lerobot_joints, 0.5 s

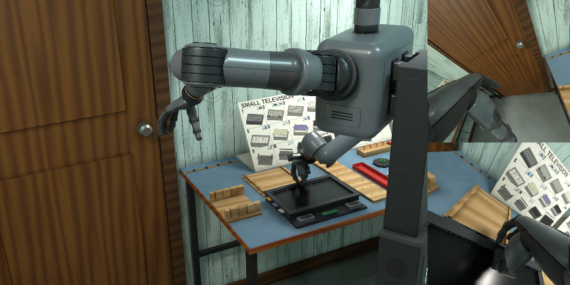R joints -4 49 -56 103 -11 -69 111, 373 -277 40, -6 3 -100, 74 -67 -7, 4, tips 17 32 109, 25 59 110, 6 45 63, -14 43 57. L joints 84 85 -88 118 -116 54 -117, 530 198 385, 0 1 -100, -100 0 0, 96, tips 17 13 122, 29 -106 123, 6 -107 125, -18 -107 121. Torso joints 850. Base. Camera -432 1309 968, 56 -73 -39, -81 -59 -5
{"right_j1.pos": -4.3, "right_j2.pos": 49.3, "right_j3.pos": -56.3, "right_j4.pos": 103.1, "right_j5.pos": -11.1, "right_j6.pos": -68.5, "right_j7.pos": 110.8, "right_grip.pos": 4, "right_thumb_x.pos": 17.2, "right_thumb_y.pos": 32.0, "right_thumb_z.pos": 108.9, "right_index_x.pos": 25.0, "right_index_y.pos": 59.4, "right_index_z.pos": 109.7, "right_middle_x.pos": 5.6, "right_middle_y.pos": 44.9, "right_middle_z.pos": 63.3, "right_ring_x.pos": -13.5, "right_ring_y.pos": 42.7, "right_ring_z.pos": 56.7, "left_j1.pos": 84.3, "left_j2.pos": 85.4, "left_j3.pos": -87.7, "left_j4.pos": 117.7, "left_j5.pos": -115.7, "left_j6.pos": 54.0, "left_j7.pos": -117.2, "left_grip.pos": 100, "left_thumb_x.pos": 16.9, "left_thumb_y.pos": 12.7, "left_thumb_z.pos": 122.0, "left_index_x.pos": 29.1, "left_index_y.pos": -106.0, "left_index_z.pos": 123.5, "left_middle_x.pos": 5.6, "left_middle_y.pos": -106.9, "left_middle_z.pos": 124.6, "left_ring_x.pos": -18.0, "left_ring_y.pos": -107.0, "left_ring_z.pos": 121.0, "t1.pos": 849.7, "forward.pos": 0.0, "left.pos": 0.0, "turn_left.pos": 0.0}

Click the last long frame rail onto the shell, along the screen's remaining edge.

{"right_j1.pos": -4.5, "right_j2.pos": 49.5, "right_j3.pos": -56.1, "right_j4.pos": 103.0, "right_j5.pos": -10.8, "right_j6.pos": -67.9, "right_j7.pos": 110.7, "right_grip.pos": 0, "right_thumb_x.pos": 21.3, "right_thumb_y.pos": 55.6, "right_thumb_z.pos": 93.0, "right_index_x.pos": 23.1, "right_index_y.pos": 37.6, "right_index_z.pos": 93.9, "right_middle_x.pos": 5.6, "right_middle_y.pos": 44.9, "right_middle_z.pos": 63.7, "right_ring_x.pos": -13.4, "right_ring_y.pos": 43.0, "right_ring_z.pos": 57.4, "left_j1.pos": 84.3, "left_j2.pos": 85.3, "left_j3.pos": -87.6, "left_j4.pos": 117.7, "left_j5.pos": -115.7, "left_j6.pos": 54.1, "left_j7.pos": -117.2, "left_grip.pos": 100, "left_thumb_x.pos": 16.8, "left_thumb_y.pos": 12.6, "left_thumb_z.pos": 122.0, "left_index_x.pos": 29.1, "left_index_y.pos": -106.0, "left_index_z.pos": 123.5, "left_middle_x.pos": 5.6, "left_middle_y.pos": -106.9, "left_middle_z.pos": 124.6, "left_ring_x.pos": -18.0, "left_ring_y.pos": -107.0, "left_ring_z.pos": 121.0, "t1.pos": 849.7, "forward.pos": 0.2, "left.pos": 0.0, "turn_left.pos": 0.0}
